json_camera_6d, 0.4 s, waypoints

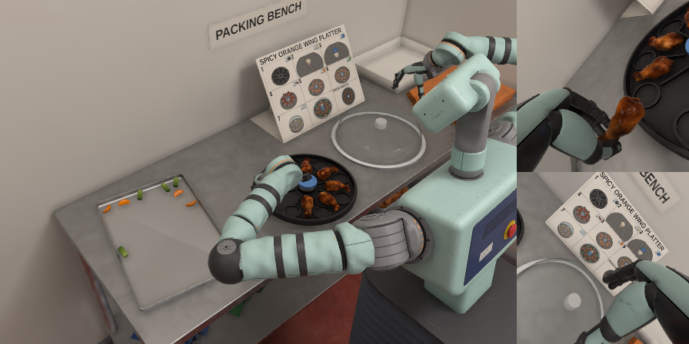R 457 -245 1453, 1 75 66, -64 -50 58, 81, tips 13 -10 103, 18 89 104, 3 90 105. L 17 77 1344, 0 74 67, 57 55 -61, 14, tips 13 -25 104, 18 -53 105, 3 -52 105. Base. Camera 1024, -1 -75 -66
{"right": {"position": [0.457, -0.245, 1.453], "rotation": [-0.764, 0.434, -0.477, -0.645, -0.497, 0.580], "gripper": 0.081, "thumb": [0.013, -0.010, 0.103], "index": [0.018, 0.089, 0.104], "middle": [0.003, 0.090, 0.105]}, "left": {"position": [0.017, 0.077, 1.344], "rotation": [0.818, -0.385, 0.427, 0.575, 0.548, -0.607], "gripper": 0.014, "thumb": [0.013, -0.025, 0.104], "index": [0.018, -0.053, 0.105], "middle": [0.003, -0.052, 0.105]}, "base": [0.000, 0.000, 0.000]}

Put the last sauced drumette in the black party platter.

{"right": {"position": [0.458, -0.245, 1.454], "rotation": [-0.764, 0.433, -0.478, -0.645, -0.498, 0.580], "gripper": 0.081, "thumb": [0.013, -0.010, 0.103], "index": [0.018, 0.089, 0.104], "middle": [0.003, 0.090, 0.105]}, "left": {"position": [0.069, 0.054, 1.388], "rotation": [0.789, -0.411, 0.456, 0.614, 0.532, -0.584], "gripper": 0.000, "thumb": [0.014, -0.037, 0.101], "index": [0.018, -0.045, 0.102], "middle": [0.003, -0.048, 0.103]}, "base": [0.000, 0.000, 0.000]}
